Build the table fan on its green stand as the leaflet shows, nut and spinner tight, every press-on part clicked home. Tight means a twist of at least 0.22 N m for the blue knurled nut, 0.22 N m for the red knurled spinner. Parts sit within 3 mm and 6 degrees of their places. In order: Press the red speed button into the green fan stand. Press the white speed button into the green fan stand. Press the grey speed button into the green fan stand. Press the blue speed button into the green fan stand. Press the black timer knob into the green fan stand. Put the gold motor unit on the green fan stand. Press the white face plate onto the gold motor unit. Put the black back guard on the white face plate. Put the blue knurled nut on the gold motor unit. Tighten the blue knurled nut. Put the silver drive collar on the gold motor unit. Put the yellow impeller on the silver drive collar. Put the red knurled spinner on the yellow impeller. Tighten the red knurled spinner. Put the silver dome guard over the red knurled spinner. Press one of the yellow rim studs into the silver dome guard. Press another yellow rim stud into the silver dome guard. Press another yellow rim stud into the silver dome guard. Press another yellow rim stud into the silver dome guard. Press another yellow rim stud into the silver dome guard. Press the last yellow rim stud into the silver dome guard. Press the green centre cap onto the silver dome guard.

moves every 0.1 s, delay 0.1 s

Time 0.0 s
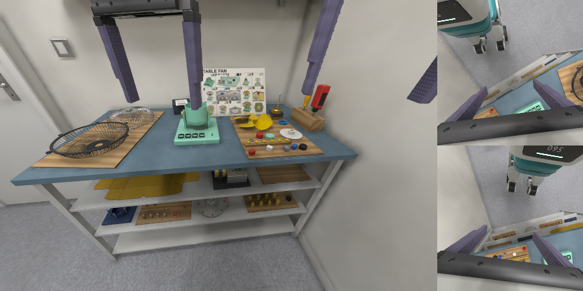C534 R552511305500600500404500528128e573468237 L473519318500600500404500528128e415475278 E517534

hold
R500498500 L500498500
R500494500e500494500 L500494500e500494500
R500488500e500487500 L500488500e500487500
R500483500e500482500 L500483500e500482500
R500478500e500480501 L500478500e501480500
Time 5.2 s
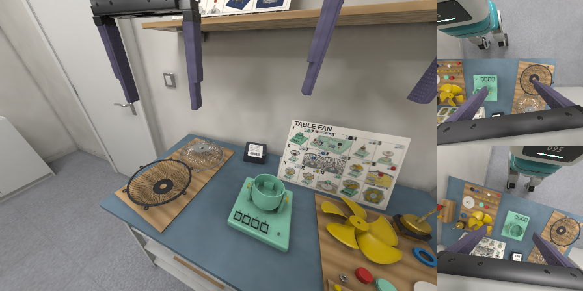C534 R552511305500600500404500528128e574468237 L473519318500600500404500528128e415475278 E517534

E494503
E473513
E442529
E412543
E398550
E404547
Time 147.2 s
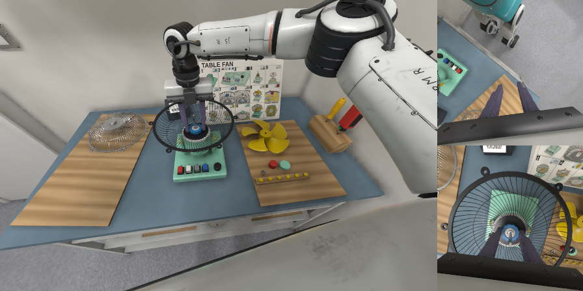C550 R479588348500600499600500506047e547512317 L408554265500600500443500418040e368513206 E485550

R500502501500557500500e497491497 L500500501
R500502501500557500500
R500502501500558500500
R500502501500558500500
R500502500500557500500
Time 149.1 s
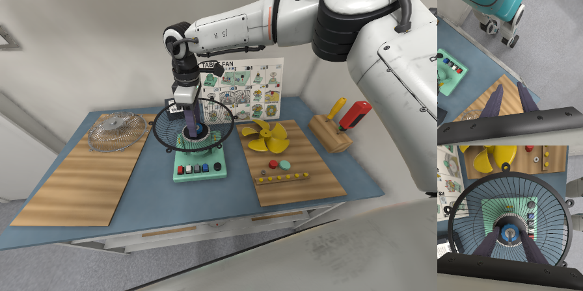C550 R479588348500600500492500400060e544505314 L408554265500600500443500418040e368512206 E485550

R500500500500480500500
R500501500500456500500
R500501500500444500500
R500500500500442500500
R500500500500442500500
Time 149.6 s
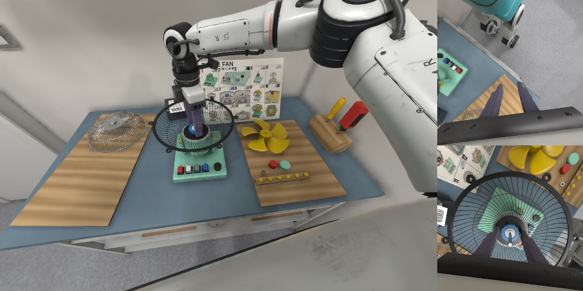C550 R479588348500600500564500423060e546509316 L408554265500600500443500418040e368512206 E485550

R500500500500442500500
R500500500500442500500
R500500501500442500500
R500501500500441500500
R500500500500441500500
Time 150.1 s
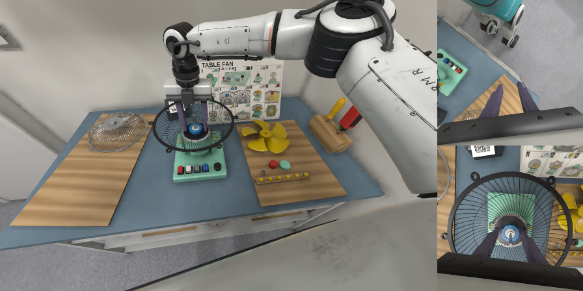C550 R479588348500600499599500513060e546512317 L408554265500600500443500418040e368512206 E485550

R500500500500442500500e502502500
R500500500500442500500
R500500500500442500500
R500500500500442500500
R500500500500441500500
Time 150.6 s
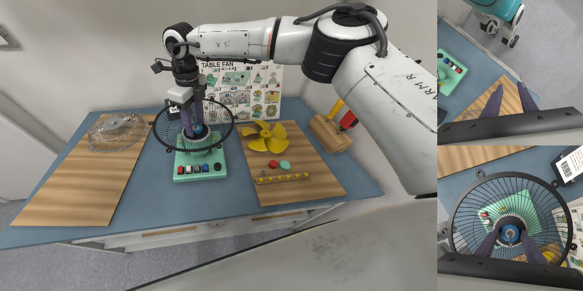C550 R479588348501600500521500598060e547516318 L408554265500600500443500418040e368512206 E485550

R500500500500441500500
R500500500500442500500
R500500500500442500500
R500501500500442500500
R500500500500442500500
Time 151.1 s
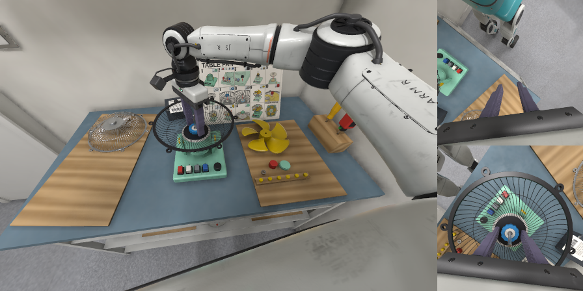C550 R479588348500600500421500561060e548519318 L408554265500600500443500418040e368513206 E485550

R500500500500442500500
R500500500500443500476e501500500
R500501500500461499500
R500500500500485499500
hold
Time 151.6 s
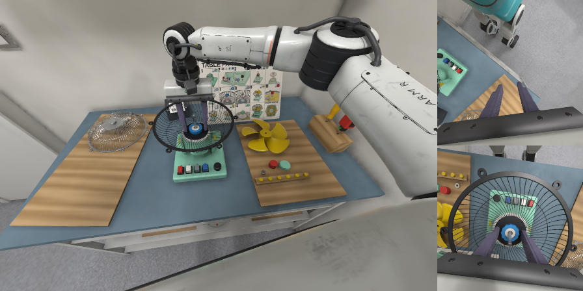C550 R479588348500600500401500486059e548519319 L408554265500600500443500418040e368512206 E485550

hold
hold
R500500500500502500500
R500500500500520500500
R500500500500544501500
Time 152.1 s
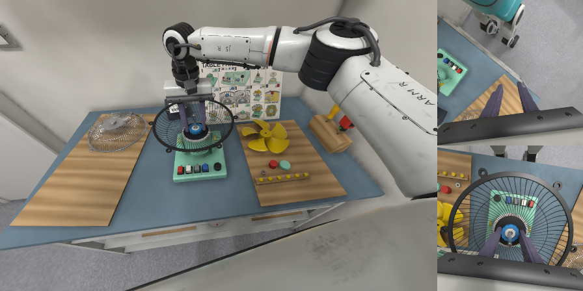C550 R479588348500600500400501491049e548519319 L408554265500600500443500418040e368512206 E485550

R500500500500556501500
R500500500500558500500
R499500500500558501500
R499500500500558501500
R499500500500559500500
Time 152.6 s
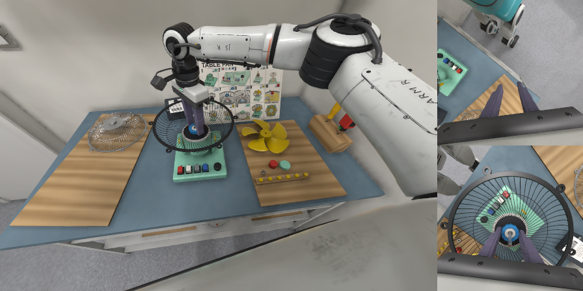C550 R479589348501600500453501588049e547518318 L408554265500600500443500418040e368512206 E485550

R499500500500559500500e500493498
R499500500501558500500
R499500500501558500500
R499500500500559500500
R499500500501559500500
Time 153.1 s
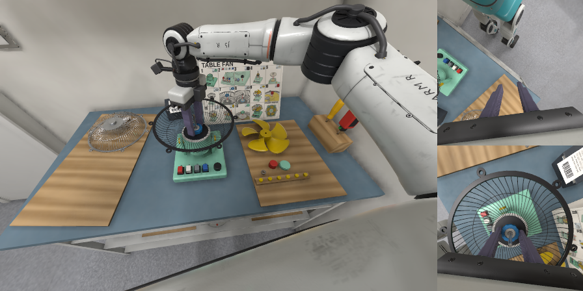C550 R479589348500600499550500586049e547515318 L408554265500600500443500418040e368512206 E485550

R499500500501558500500
R500500500500558500500
R500500500500558500500e497491498
R500500500500558500500
R500500500500559500500
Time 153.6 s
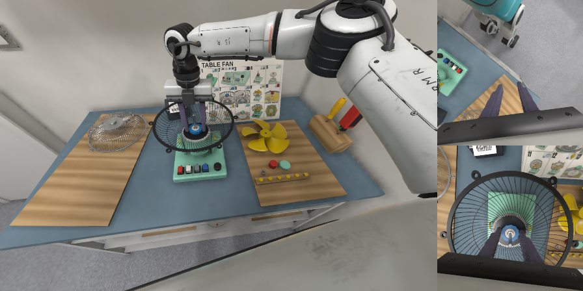C550 R479589348499600499598500482049e547511317 L408554265500600500443500418040e368512206 E485550

R500500500500559500500
R500500500500558499500
R500500500500558499500
R500500500500559500500
R500500500500557500500
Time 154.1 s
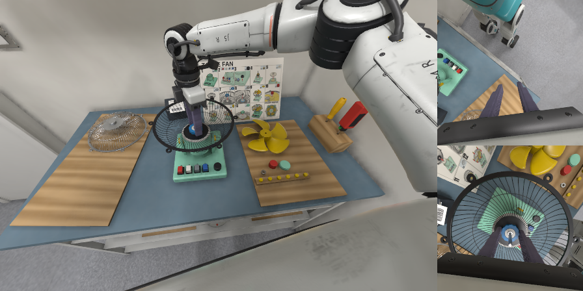C550 R479589348499600500537500407049e546508316 L408554265500600500443500418040e368512206 E485550

R500500500500538500500
R500500500500515500500
hold
hold
R500500500500500500511
hold
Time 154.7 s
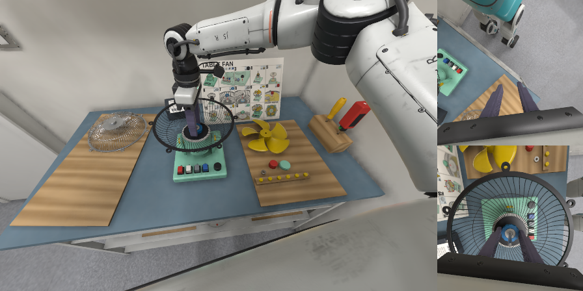C550 R479589348500600500491500400049e545506315 L408554265500600500443500418040e368512206 E485550

hold
hold
R500500500500498500500
R500500500500480500500
R500500500500456500500
